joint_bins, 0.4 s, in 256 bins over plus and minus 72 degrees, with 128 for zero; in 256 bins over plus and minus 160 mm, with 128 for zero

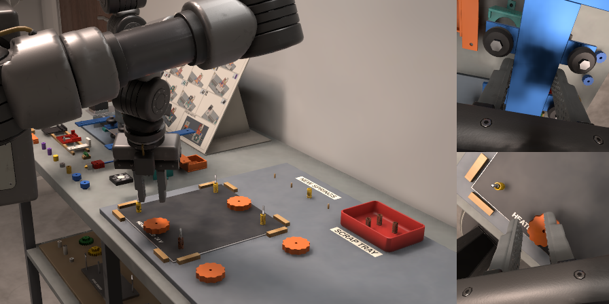R joints 101 2 -105 131 -65 -15 153, 353 3 938, 12 24 -96, 89 -46 0, 26. L joints 118 41 -124 134 -65 6 96, 402 277 974, 0 0 -100, -99 -13 0, 44. Torso joints 740. Camera 15 -1104 1456, 38 86 -36, 91 -41 -1

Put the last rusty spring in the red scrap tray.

128 149 125 138 126 130 123 60 128 128 128 128 128 128 128 78 128
